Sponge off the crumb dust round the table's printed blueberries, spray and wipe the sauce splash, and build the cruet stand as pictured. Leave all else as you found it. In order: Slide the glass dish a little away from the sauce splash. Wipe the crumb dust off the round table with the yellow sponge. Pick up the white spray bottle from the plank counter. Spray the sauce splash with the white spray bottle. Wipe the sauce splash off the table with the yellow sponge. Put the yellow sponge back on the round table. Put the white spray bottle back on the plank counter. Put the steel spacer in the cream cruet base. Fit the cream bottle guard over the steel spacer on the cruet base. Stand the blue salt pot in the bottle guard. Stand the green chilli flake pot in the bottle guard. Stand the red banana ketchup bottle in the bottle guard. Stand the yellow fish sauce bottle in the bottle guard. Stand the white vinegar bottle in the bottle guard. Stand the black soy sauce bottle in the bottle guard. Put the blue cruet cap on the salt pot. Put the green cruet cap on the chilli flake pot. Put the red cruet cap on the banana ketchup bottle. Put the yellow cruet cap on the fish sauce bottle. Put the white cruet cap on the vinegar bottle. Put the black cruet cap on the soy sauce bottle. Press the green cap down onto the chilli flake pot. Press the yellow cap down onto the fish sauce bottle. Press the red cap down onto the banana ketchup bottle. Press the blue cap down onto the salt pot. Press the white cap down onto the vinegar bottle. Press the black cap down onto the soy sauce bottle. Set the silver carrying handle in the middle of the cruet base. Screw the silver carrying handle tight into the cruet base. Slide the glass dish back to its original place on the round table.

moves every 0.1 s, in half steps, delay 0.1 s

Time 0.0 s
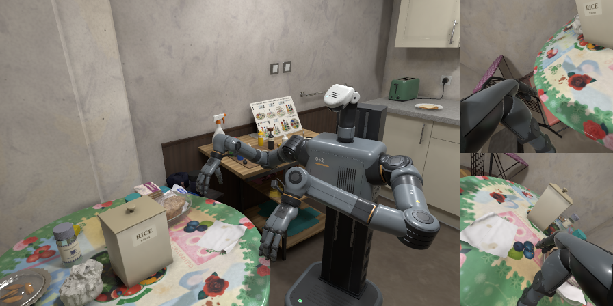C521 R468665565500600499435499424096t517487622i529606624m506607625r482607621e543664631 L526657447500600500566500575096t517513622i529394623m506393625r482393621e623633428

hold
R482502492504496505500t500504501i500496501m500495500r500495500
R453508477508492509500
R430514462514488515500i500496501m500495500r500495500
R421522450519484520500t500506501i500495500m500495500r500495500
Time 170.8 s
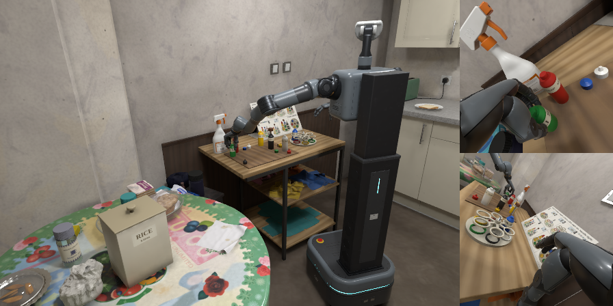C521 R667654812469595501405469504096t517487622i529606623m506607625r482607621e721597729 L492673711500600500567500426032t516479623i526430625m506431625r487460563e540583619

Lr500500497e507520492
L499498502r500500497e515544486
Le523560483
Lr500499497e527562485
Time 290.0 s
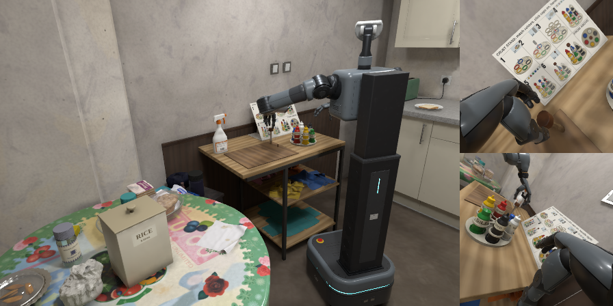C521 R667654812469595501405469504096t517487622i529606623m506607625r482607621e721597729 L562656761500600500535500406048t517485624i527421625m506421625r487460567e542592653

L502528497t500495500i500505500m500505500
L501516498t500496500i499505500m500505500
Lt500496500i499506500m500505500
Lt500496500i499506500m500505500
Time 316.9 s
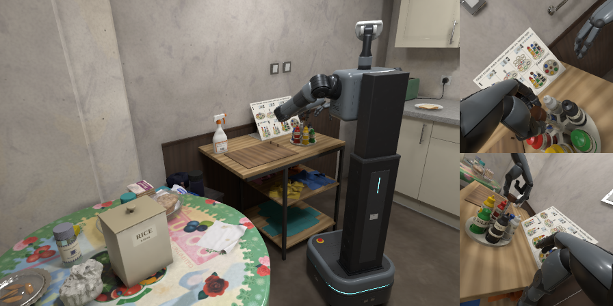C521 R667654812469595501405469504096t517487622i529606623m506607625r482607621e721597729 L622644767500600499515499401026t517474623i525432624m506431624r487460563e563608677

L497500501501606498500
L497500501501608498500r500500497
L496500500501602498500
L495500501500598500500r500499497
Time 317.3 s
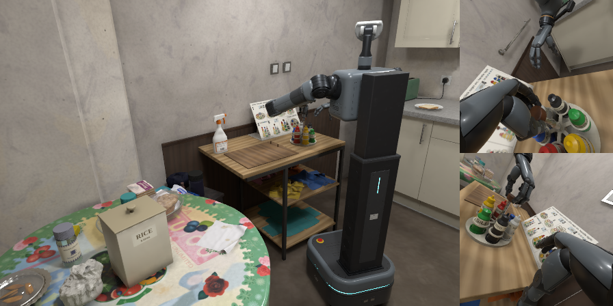C521 R667654812469595501405469504096t517487622i529606623m506607625r482607621e721598729 L622644767499600500449499414026t517474623i525432624m506431624r487460560e553596676

L495500501500598500500
L496500502500598500500
L496498502500600500500r500499498
L496498502500606500500
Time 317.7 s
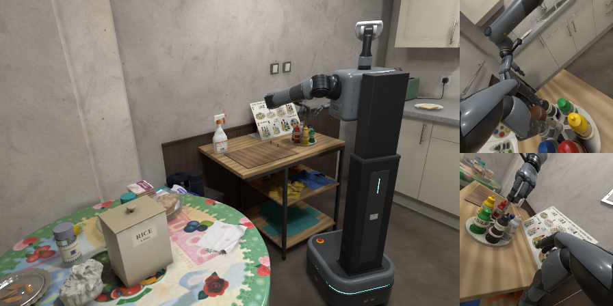C521 R667654812469595502405469505096t517487622i529606623m506607625r482607621e721598729 L621645767499600500402499479026t517474623i525432624m506431624r487458558e558590686

L498500503500606500500
L498500503500608500500
L498500503500608500500
L500500504500608500500
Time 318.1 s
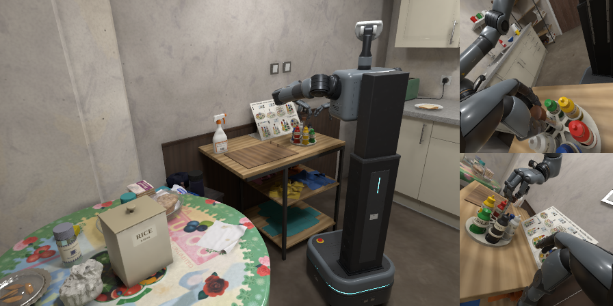C521 R667654812470595502405469504096t517487622i529606623m506607625r482607621e721598729 L621645767500600501416500554026t517474623i525432624m506431624r486458556e576587701

L501498503499580502500
L500498500499538502500
L500498500
hold
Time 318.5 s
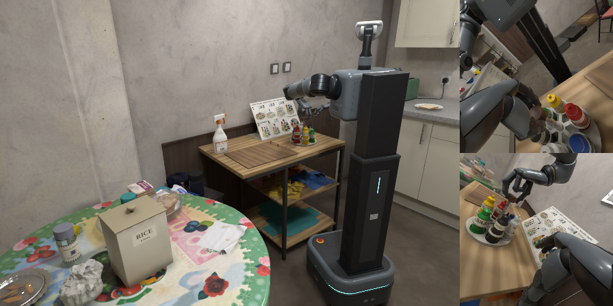C521 R667654812469595501405469504096t517487622i529606623m506607625r482607621e721598729 L621644767500600500441500580026t517474623i525432624m506431624r486458556e586584706

Lt504466487i498519495m500518493r500499500
Lt502482495i499509498m500509497
Lt501500500i500500499m500501500r500501500
L500496500500498500500t500501500i500499500m500499500r500501500
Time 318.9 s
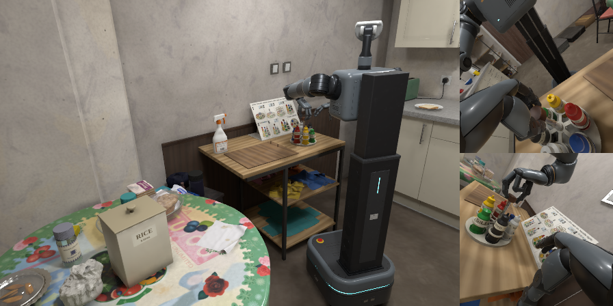C521 R667654812469595501405469504096t517487622i529606623m506607625r482607621e721598729 L621644767500600500441500580027t517475623i525431625m506431624r486457556e586584706

L500496500500494500500t500501500i500499500m500499500
L500498500500468500500t500501500i500498500m500498500e467502485
L500500500500428500500t500503500i500497500m500497500
L497500498500400500500t500508500i501492500m500493500r500501504
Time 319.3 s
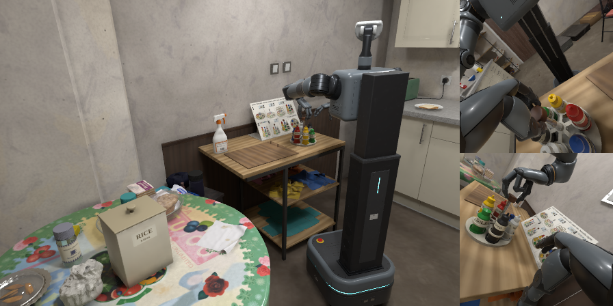C521 R667654812469595501405469505096t517487622i529606623m506607625r482607621e721597729 L621644768499600500422499562033t517478624i526428625m506428625r487458556e579585703

L496500495499392497500t500506500m500495500r500501505e399526428
L498500496499394497500i500497500r500500507
L501500498501392498500i500501500r500501506
L503500499500394500500r500501505
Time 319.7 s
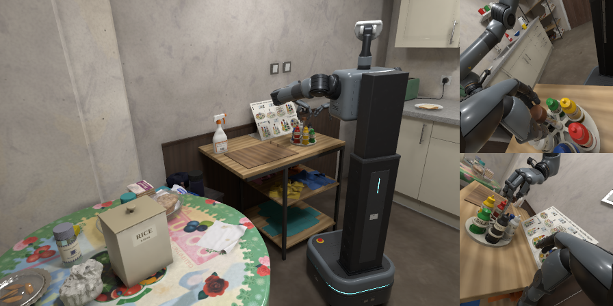C521 R666654812469595501405469504096t517487622i529606623m506607625r482607621e720597729 L620644767499600500401499487044t517483624i526422625m506423625r487459564e560590687

L504500498501396498500e453514438
L505502496501400498500e481552441
L504502498501398498500e503572451
L503500499501396498500
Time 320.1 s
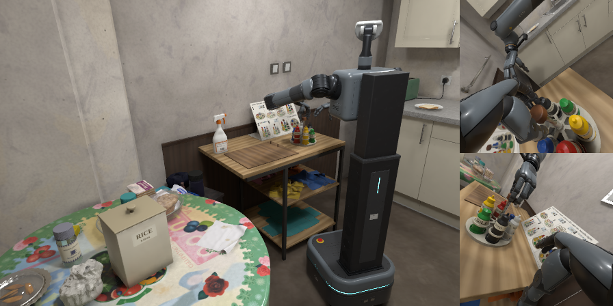C521 R667654812469595501405469504096t517487622i529606623m506607625r482607621e721597729 L621644767500600499436499423044t517484624i526423625m506423625r487460566e555598676

L503500502503394499500
L503500502502392501500
L503502502500392500500
L502502501499392502500
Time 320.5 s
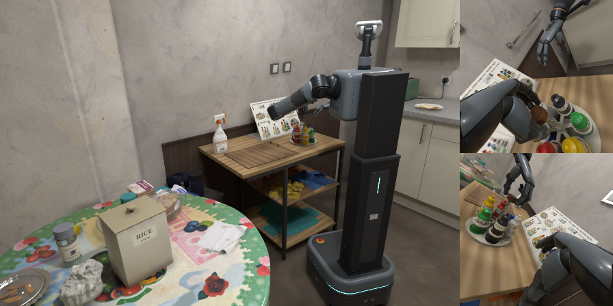C521 R667654812470595501405469504096t517487622i529606623m506607625r482607621e721597729 L622644767501600499500499400044t517484624i526423625m506423625r487460566e564610676

L502502501499392502500e577526547
L502500501501412503500
L500498500501454503500
hold
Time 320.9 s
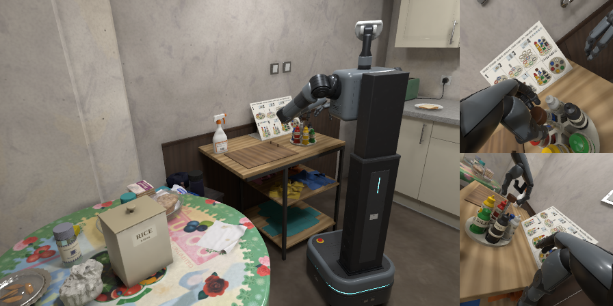C521 R667654812469595501405469505096t517487622i529606623m506607625r482607621e721597729 L622644768501600500563500422044t517484624i526423625m506423625r487460566e576614683

L498500499499498502500
hold
hold
L502498501500496500500t500495500i500505500m500506500
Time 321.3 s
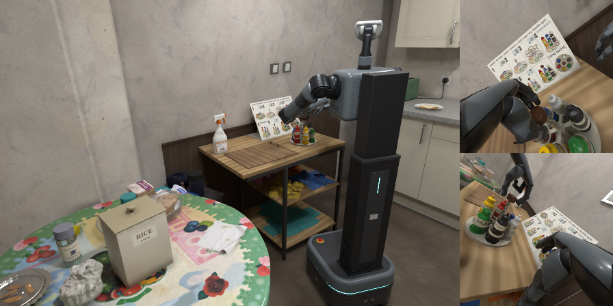C521 R667654812470595501405469504096t517487622i529606623m506607625r482607621e721597729 L622644768500600500565500424044t517484624i526423625m506423625r487460566e577614683

L502498501500492500500
L500498500500492500500t500495500i500505500m500506500
L498500499500494500500t500496500i500505500m500506500
L500500500500494500500t500496500i500505500m500506500
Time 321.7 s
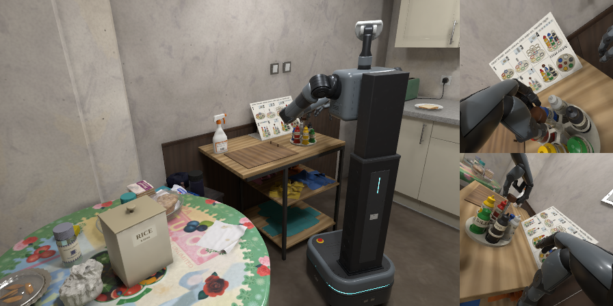C521 R667654812469595501405469504096t517487622i529606623m506607625r482607621e721597729 L622644768500600500568500427033t517479624i526429625m506429625r487460566e578614684

Lt500499500i500505500m500503500
L501500498500502500500i500501500m500502499
L501500498500514500500t502485496i499507498m500508496r500500499
L501502498500550500500t503470491i499513496m500515494r500500497e452488479
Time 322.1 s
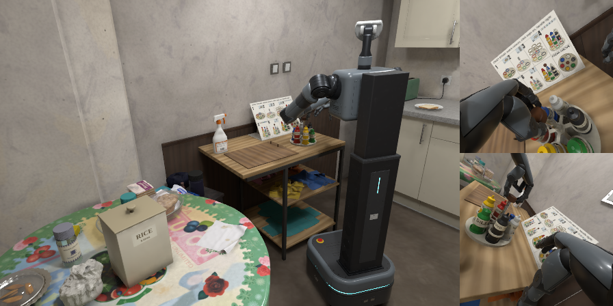C521 R667654812469595501405469504096t517487622i529606623m506607625r482607621e721597729 L622644768500600500566500425029t517478624i525432625m506432625r487460566e578614684

L499502497500586500500t504462485i498519494m500519492
L499500497500604500500r500500497
L498500499500608500500i498519494m500520492r500500497e424456460
L497500498501606498500
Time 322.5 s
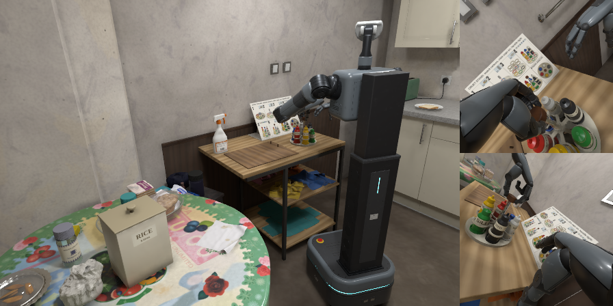C521 R667654812470595501405469504096t517487622i529606623m506607625r482607621e721597729 L622644768500600499513499401026t517475623i525433625m506432624r487460563e562608676

L497500498501608498500r500500497
L496500500500606500500
L496500500500602500500r500499497
L495500501500600500500
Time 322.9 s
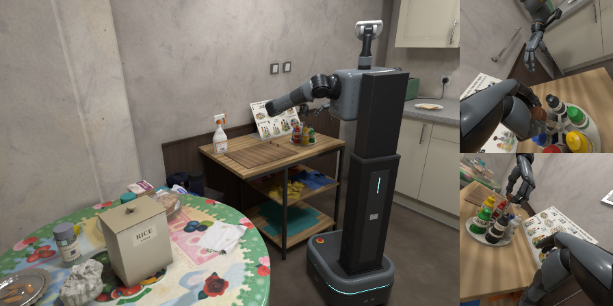C521 R667654812469595501405469504096t517487622i529606623m506607625r482607621e721597729 L622644767499600500439499421026t517475623i525432625m506432625r487460560e554596677

L495500501500602500500
L496500502500604500500r500499499
L496500502500606500500
L496500502500608500500
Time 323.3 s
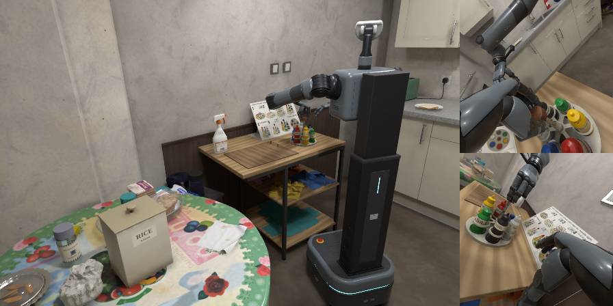C521 R667654812469595502405469505096t517487622i529606623m506607625r482607621e721597729 L621644767499600500401499485026t517475623i525432625m506432625r487459558e561591688

L498500503500608500500i498520493r500499499
L498500503499608502500
L500500504499606502500
L501500503499572502500
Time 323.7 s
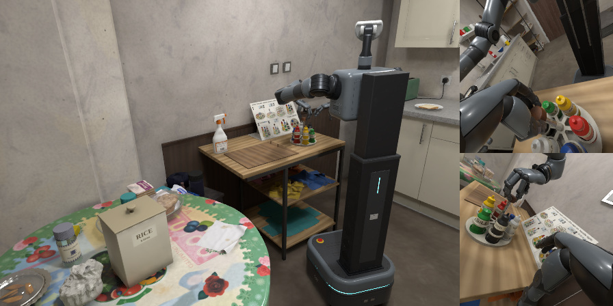C521 R667654812470595501405469504096t517487622i529606623m506607625r482607621e721597729 L621644767501600500426500567026t518475623i525432625m506432625r486457557e581586703

hold
L499500502
L499500502500502500500
hold
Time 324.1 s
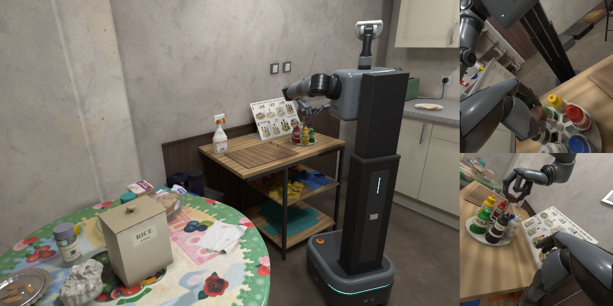C521 R666654811470595501405469504096t517487622i529606623m506607625r482607621e721597729 L621644767501600500435500576026t518475623i525432625m506432625r486457557e585585705

hold
L501498503499498502500t501470489i499517494m500517493
Lt500487497i499507499m500508498
L501498503502496501500t500501500i500499500m500500501
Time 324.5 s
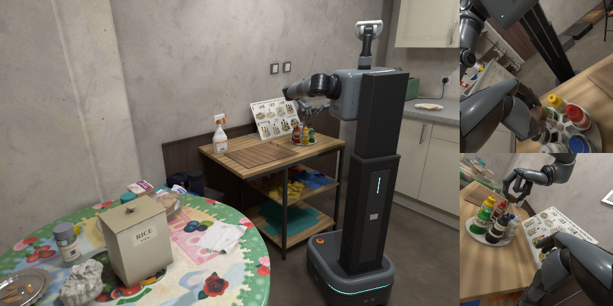C521 R667654812469595501405469504096t517487622i529606623m506607625r482607621e721597729 L621644767500600500435500576027t518475623i525432625m506432625r486457557e585585705

L501498503502486501500t500501500i500499500m500499500
L499498502500452500500t500502500i500499500m500499500e450510475
L500500500498414499500t500502500i500499500m500499499
L498500499498396499500t500504499i500497499m500496499
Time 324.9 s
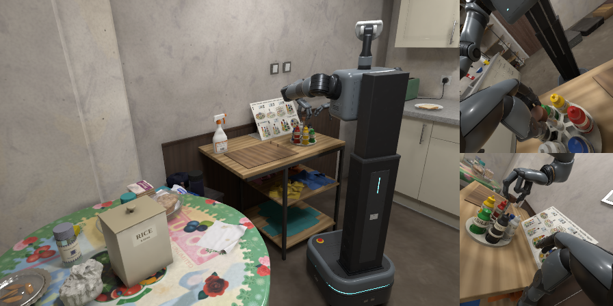C521 R667654812469595501405469505096t517487622i529606623m506607625r482607621e721598729 L621644768499600500419499558032t518477623i526429625m506430626r486457556e575587700

L498498496498392499500t500508500i501493499m500493499r500501505
L499498497500390500500t499505500i501492499e418514422
L502498497501392498500i500496500r500501505
L504500498501394498500i500500501m500499500r500501505
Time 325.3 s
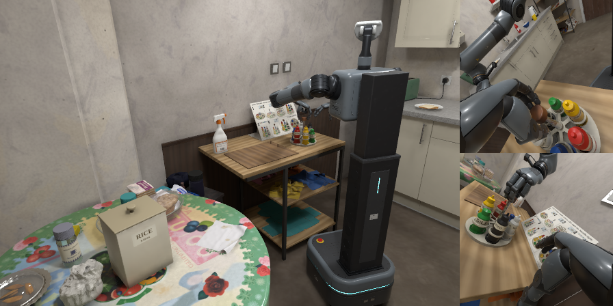C521 R667654812470595501405470504096t517487622i529606623m506607625r482607621e720597729 L621644768498600500401498483044t517484623i526422624m506423624r487458561e558591685

L504502498499396497500r500501505e471538439
L504500500501396498500i500502500
L502500501501396498500
L503498502501396498500e525556484
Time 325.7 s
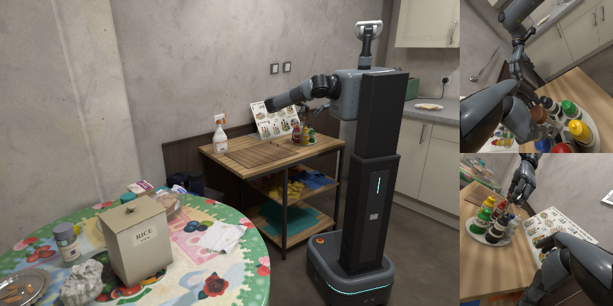C521 R667654812469595501405469504096t517487622i529606623m506607625r482607621e721597729 L621644767499600499440499420044t517484623i526423625m506423624r487459566e555599675

L503500502500392500500
L503500502502392501500
L502500501502392501500
L501500503502390501500e573528545
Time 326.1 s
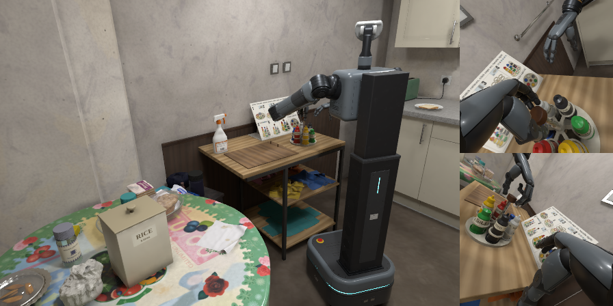C521 R667654812470595501405469504096t517487622i529606623m506607625r482607621e721597729 L622644768501600499514499401044t517484623i526424624m506423624r487459566e566611677

L501498503499394502500
L502498501501426503500
L503498499501468503500
hold
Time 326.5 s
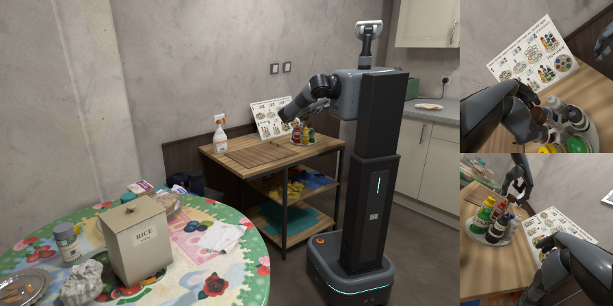C521 R667654812469595501405469505096t517487622i529606623m506607625r482607621e721597729 L623644768500600500569500428044t517484623i526424624m506423624r487459566e578614684

L497500498
hold
L500500500
L502500501500498500500t500496500i500504500m500504500
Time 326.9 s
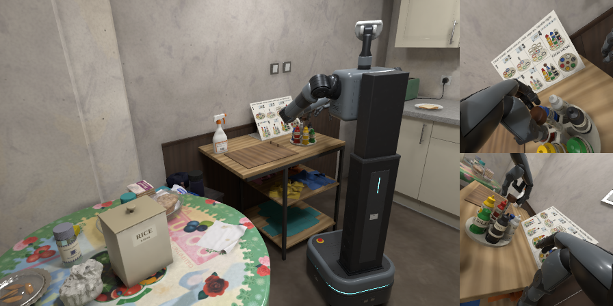C521 R667654812470595501405469504096t517487622i529606623m506607625r482607621e721597729 L622644768500600500570500428044t517484623i526424624m506423624r487459566e578614684

L500500500500496500500t500495500m500505500
L498500499500492500500i500505500m500505500
L498500499500492500500t500496500i500504500m500505500
L500500500500494500500t500497500i500504500m500505500
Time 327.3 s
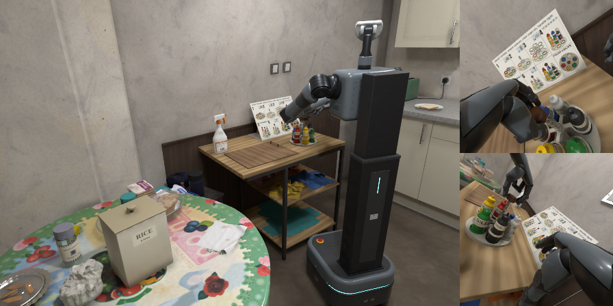C521 R667654812469595501405469504096t517487622i529606623m506607625r482607621e721597729 L622644768500600500573500431035t517479623i526428624m506428624r487459566e579614685

L500500500500496500500t500497500i500504500m500505500
Lt500501500i500504500m500499500
L500500500500504500500t501496499i500501499m500502499
L501500498500522500500t502481496i499508498m500509497r500500498e476492493
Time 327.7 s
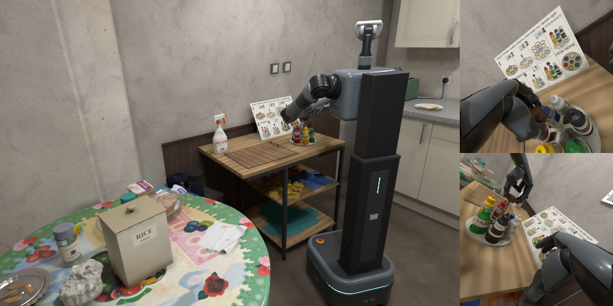C521 R667654812469595501405469504096t517487622i529606623m506607625r482607621e721597729 L622644768500600500573500432031t517479623i525431625m506430625r487459566e579614685

L501500498500556500500t503472492i499512497m500514495r500500497
L498500499500586500500
L498500499500598500500t502472491i499514496m500514495r500500497e420468458
L497500498500600500500t503469489i499516495m500516494r500500497
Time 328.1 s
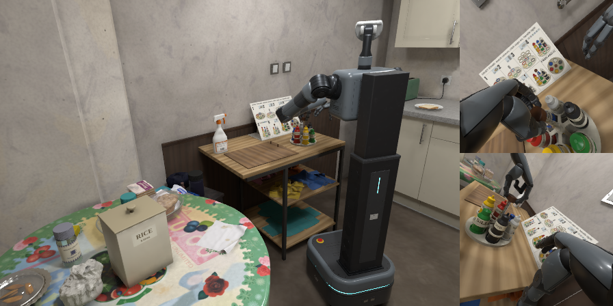C521 R667654812469595501405469504096t517487622i529606623m506607625r482607621e721597729 L622644768500600500536500407027t517476623i525432624m506432624r487459563e566609679

L497500498500600500500t503466487i499518494m500518493
L497500498500600500500t503464486i499519494r500500497
L496500500501598498500
L496500500501598498500m500519492r500499497
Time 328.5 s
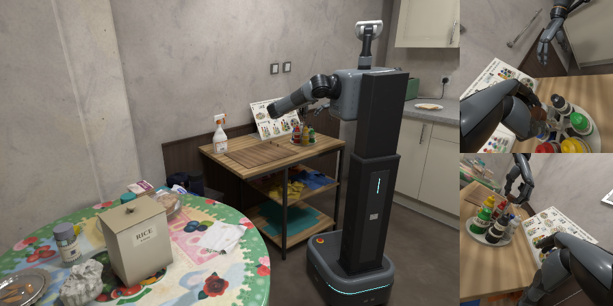C521 R667654812469595501405469505096t517487622i529606623m506607625r482607621e721597729 L622644767499600500464499407026t517475623i525432624m506432624r487459560e555600675

L495500501500600500500
L495500501500598500500
L495500501500598500500r500499499
L496500502500600500500
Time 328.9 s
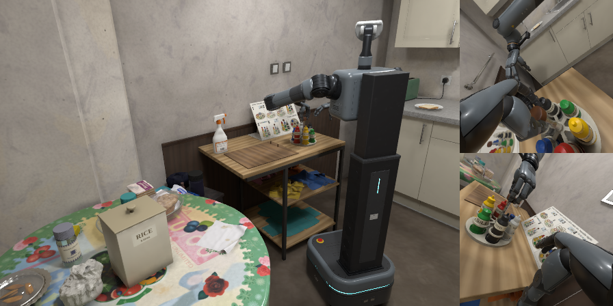C521 R667654812469595501405469505096t517487622i529606623m506607625r482607621e721597729 L622645767500600500411500454026t517475623i525432624m506432624r487458558e556591682

L496500502500602500500
L496500502500600500500
L498500503499598502500
L498500503499600502500
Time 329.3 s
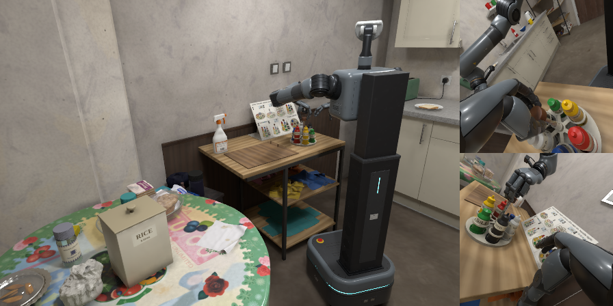C521 R667654812470595501405469504096t517487622i529606623m506607625r482607621e721597729 L621645767500600501406500535026t517475623i525432624m506432625r486458557e570589696

L498500503499602502500
L500500504499586502500
L501500503499548502500
hold
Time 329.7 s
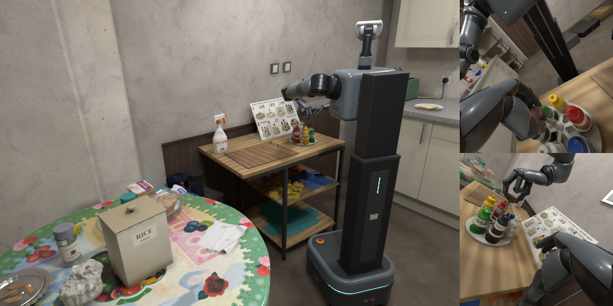C521 R667654812469595501405469504096t517487622i529606623m506607625r482607621e721597729 L621644767500600500440500580026t517475623i525432624m506432625r486458557e587584706

hold
hold
L499498502t501478494i499512497m500512496
L499498502500498500500t500496499i500502499m500502499
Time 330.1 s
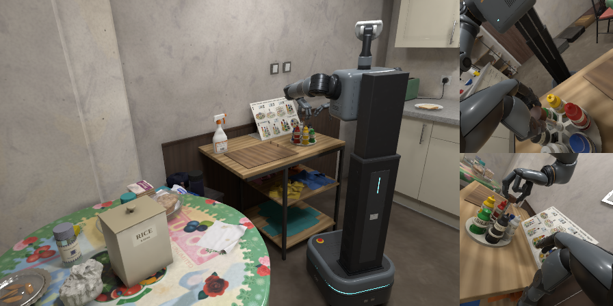C521 R667654812469595501405469504096t517487622i529606623m506607625r482607621e721597729 L621644767500600500441500581026t517475623i525432625m506432625r486458557e587584706

L499498502500496500500t500501500i500499500m500499500
L499498502500486500500t500501500i500499500m500499500
L500498500499452502500t500502500i500499500m500499500e452508479
L500498500499414502500t500502500i500499500m500499500
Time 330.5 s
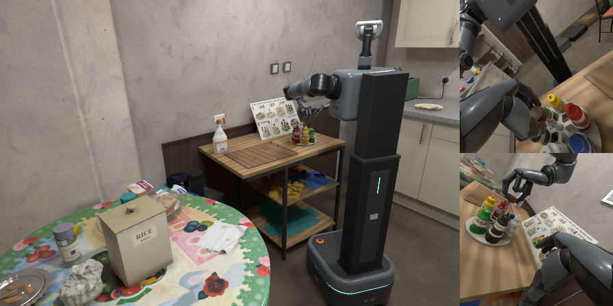C521 R667654812469595501405469505096t517487622i529606623m506607625r482607621e721597729 L621644768500600500429500570031t517477623i526429625m506429625r486458557e582585704

L499500497500396500500t500508500i501494500m500494500r500501503
L498500496501392498500t500506500i501493499r500501505e402524425
L499500497499392497500r500501505
L502498497499392497500i500499500r500501506
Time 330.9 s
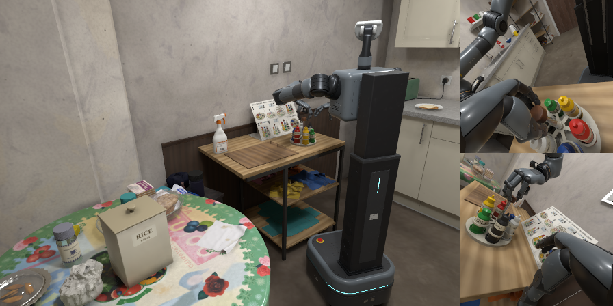C521 R667654812470595501405470504096t517487622i529606623m506607625r482607621e721597729 L621644768499600500401499510043t517483623i526423624m506424625r487459561e563590690

L504500498499394497500r500501505
L504500498501396498500e463528440
L505502499501396498500i500501500e492566442
L505500499501392498500r500500501
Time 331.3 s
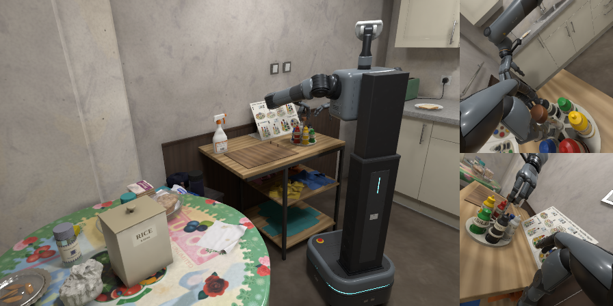C521 R667654812469595501405469504096t517487622i529606623m506607625r482607621e721597729 L621645767499600499428499431044t517483623i526423625m506423625r487460566e555597677

L503500499501390498500e527568474
L503498502501392498500
L503500502500392500500
L502500504502390501500
